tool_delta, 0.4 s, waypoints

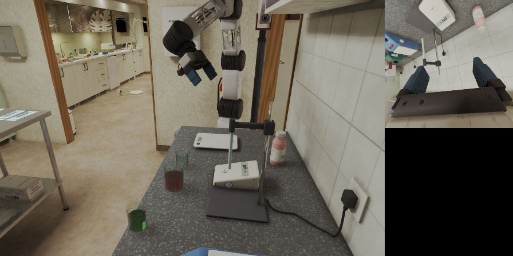R 46 169 895, 54 75 -39, 62 -4 79, 94. Camera 553, 0 39 92, 100 1 0

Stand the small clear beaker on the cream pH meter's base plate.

R504491504502503493500
